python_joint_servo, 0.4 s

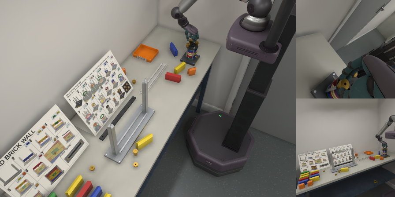R joints 35 82 38 84 118 -77 9, 434 -125 151, 0 -1 -100, -92 -38 0, 15, tips 12 32 123, 24 60 125, 7 64 126, -10 41 57, -22 41 52. Torso joints 979. Base. Camera -60 1315 1258, 33 -56 -76, -86 -51 0
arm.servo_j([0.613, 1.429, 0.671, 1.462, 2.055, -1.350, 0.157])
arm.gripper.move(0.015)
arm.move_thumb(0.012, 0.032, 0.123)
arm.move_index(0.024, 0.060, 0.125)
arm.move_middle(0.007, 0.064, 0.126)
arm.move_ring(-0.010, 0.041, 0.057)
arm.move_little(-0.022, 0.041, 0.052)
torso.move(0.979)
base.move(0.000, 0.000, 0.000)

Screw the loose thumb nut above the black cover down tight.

arm.servo_j([0.714, 1.468, 0.713, 1.361, 2.287, -1.347, 0.406])
arm.gripper.move(0.000)
arm.move_thumb(0.021, 0.062, 0.111)
arm.move_index(0.022, 0.048, 0.120)
arm.move_middle(0.006, 0.047, 0.118)
arm.move_ring(-0.011, 0.043, 0.056)
arm.move_little(-0.021, 0.041, 0.052)
